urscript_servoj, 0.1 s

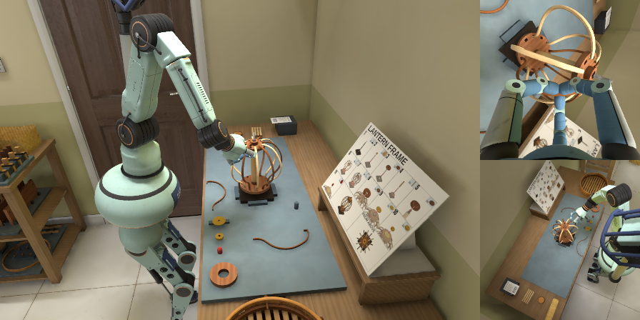R joints 38 14 132 65 58 -117, 376 -68 251, 42 60 -68, 72 23 66, 4, tips 0 -9 131, 6 2 131, -13 7 132. Torso joints 307. Base. Camera 310 -1094 851, 4 85 -52, 100 -7 -5
servoj([0.6719, 0.2375, 2.3000, 1.1412, 1.0202, -2.0419])
rq_move(247)
set_thumb([0.000, -0.009, 0.131])
set_index([0.006, 0.002, 0.131])
set_middle([-0.013, 0.007, 0.132])
set_torso([0.307])
set_base([0.000, 0.000, 0.0000])

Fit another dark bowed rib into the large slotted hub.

servoj([0.6665, 0.2355, 2.3081, 1.1554, 1.0073, -2.0524])
rq_move(255)
set_thumb([0.000, -0.006, 0.129])
set_index([-0.003, 0.003, 0.127])
set_middle([-0.002, 0.001, 0.125])
set_base([0.000, 0.000, 0.0001])
